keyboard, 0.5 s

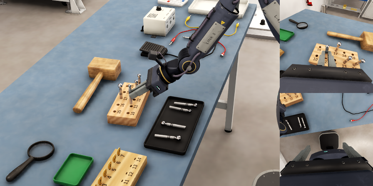R 283 581 1306, 0 100 0, 44 0 90, 110. L -58 783 1148, -82 57 6, 8 0 100, 9. Camera 872, -3 56 83, 100 5 0

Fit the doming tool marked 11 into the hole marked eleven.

L> d1 f12 x9
